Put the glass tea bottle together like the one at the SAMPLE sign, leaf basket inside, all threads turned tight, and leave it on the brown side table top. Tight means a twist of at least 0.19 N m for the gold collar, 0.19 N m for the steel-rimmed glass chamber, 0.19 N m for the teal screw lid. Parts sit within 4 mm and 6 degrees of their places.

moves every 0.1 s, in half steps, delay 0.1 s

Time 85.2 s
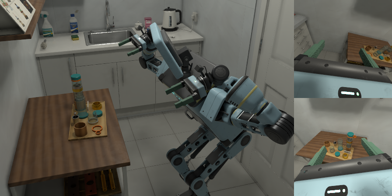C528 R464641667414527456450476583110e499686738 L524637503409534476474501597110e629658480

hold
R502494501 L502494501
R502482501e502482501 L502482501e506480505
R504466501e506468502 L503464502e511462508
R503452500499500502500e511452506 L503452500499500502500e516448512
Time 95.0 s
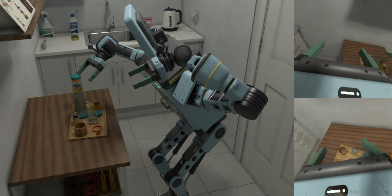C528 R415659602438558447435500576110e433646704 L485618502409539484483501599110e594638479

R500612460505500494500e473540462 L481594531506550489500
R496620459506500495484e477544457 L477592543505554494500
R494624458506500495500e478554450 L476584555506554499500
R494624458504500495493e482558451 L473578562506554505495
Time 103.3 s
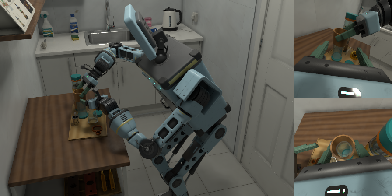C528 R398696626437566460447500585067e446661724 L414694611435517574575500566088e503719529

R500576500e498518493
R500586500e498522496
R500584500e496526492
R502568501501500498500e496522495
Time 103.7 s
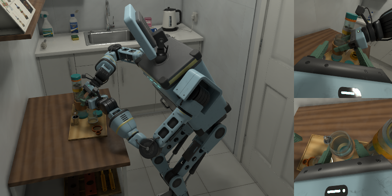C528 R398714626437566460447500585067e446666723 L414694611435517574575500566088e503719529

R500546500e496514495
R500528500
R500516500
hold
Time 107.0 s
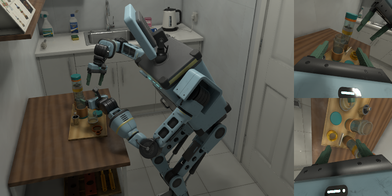C528 R418692649476596484441473424078e453655730 L414694611435517574575500566088e503718529

R499556512528418489500e485502486 Le503498500
R500558510524416488500e483506487
R501556508523416487500e479510481
R504548505517426488500e481506483
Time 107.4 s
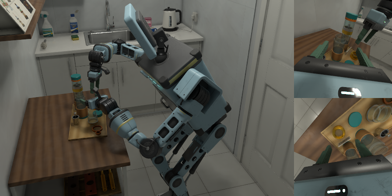C528 R418705652492599494495494400075e449656726 L414694611435517574575500566088e504719529

R503536502511444488500
R502522501506464492500
R502510501502484497500
hold
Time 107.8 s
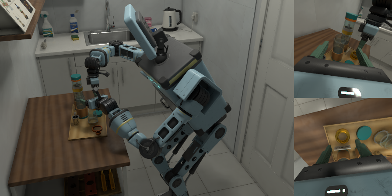C528 R418711652500600500532500405075e447657724 L414694611435517574575500566088e503718529

R500500500
hold
hold
L492508507
R497500500 L481516515
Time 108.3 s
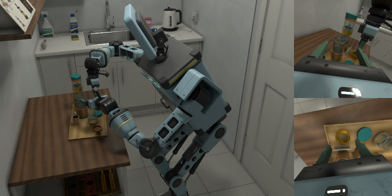C528 R418712652500600500532500405075e447657724 L414694611435517574575500566088e503718529

R497510500 L461526528
R500526500 L444536540
R502552501 L441540551
R499570502 L447536553
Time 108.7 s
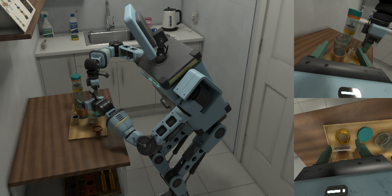C528 R418715652500600500532500405075e447659724 L404701618435517574575500566088e498716537

R500568500 L459528547
R500556500 L471520535
R500538500502500501500 L480512523
R500524500 L487506513
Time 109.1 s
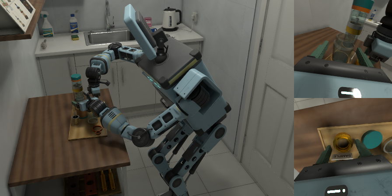C528 R418729653500600500532500405075e446662723 L396706627435517574575500566088e493712545

R500512500 L494504505
hold
hold
R500498500500500500477 L502500501500500500460
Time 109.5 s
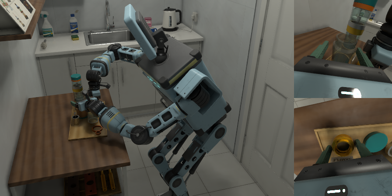C528 R418731653500600501532501405075e446663723 L395707628435517574575500566088e493711546

L500500500500500500460
L500500500500500500461
hold
R500500500
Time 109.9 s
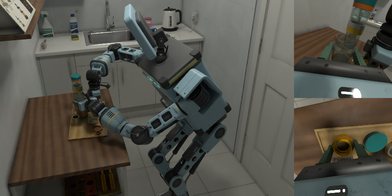C528 R418731653500600501532501405063e446663723 L395707628435517574575500566058e493711546

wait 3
L500486500
R500498500 L501468498
R500486500500496500500 L506436492
R501470496500492500500 L515416481
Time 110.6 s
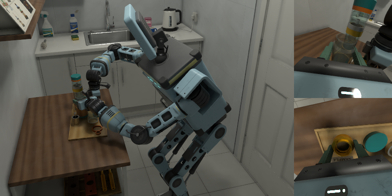C528 R418731653500600501532501405063e446662723 L395703627435517574575500566058e492710545

R506454482500486500500 L527414458
R512442461500480500500e480478480 L541428436500500500500
R519436432500474500500e461474452 L554454413
R525434408500468500500e448474436 L564478400
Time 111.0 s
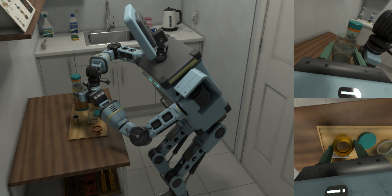C528 R419720647500600500543500410063e442658718 L402686617434518573575500567058e494710534

R529438396501464498500e441476415 L567504395
R530442392500464500500e444472405 L567518395e572528406
R530446387498466499500e452470398 L566528397502500501500e583520410
R532450386498466499500e458470393 L566536400e591518414
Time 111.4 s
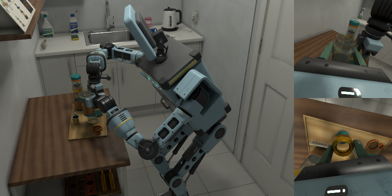C528 R425707625500600501565501424063e430652698 L417686595434517573574500567058e509716514

R532456389500464500500e466474386 L566546400e597516418
R530456387500464500500e474474385 L564548400500500500500e603508425
R532458386498466499500e484474382 L560550405e605500434
R533460384498466499500e494476382 L555554414e602496445
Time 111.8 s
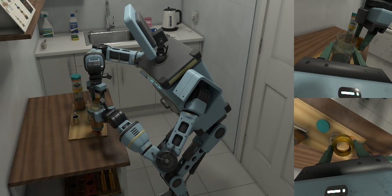C528 R432697600500600501583500444063e424647673 L431696574434518573574501567058e530718498

R533464384499466502500e504478380 L545546431502498501500e583496460
R533468384499466502500e514480380 L532538449
R531472383500464500500e523486381 L519530469
R530476385500464500500e533486381 L511524483
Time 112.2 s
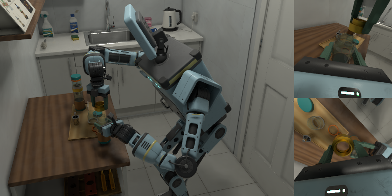C528 R439690575500600501594500467063e427642647 L440705560433517573574501567058e544717492

R530488392497468500500 L505518494
R526500407497474500500 L501514498
R516514439499480502500 L500512500500500497500
R506522469499488502500
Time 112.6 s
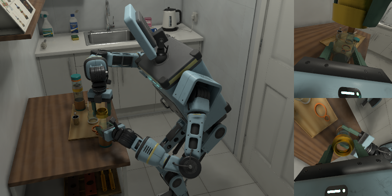C528 R445688553501600501599499489063e434642627 L441707559433516573574501567058e546718493

R498516489
hold
R500500500500500500500
R500500500
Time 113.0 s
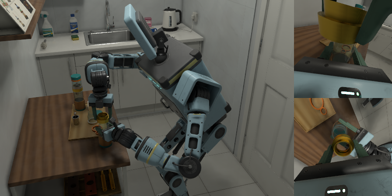C528 R446691551500600500600500493063e434644626 L441707559433516573574500567057e546718493

hold
hold
R494506511506500499500
R490514523512498501500
R493518525512498501500
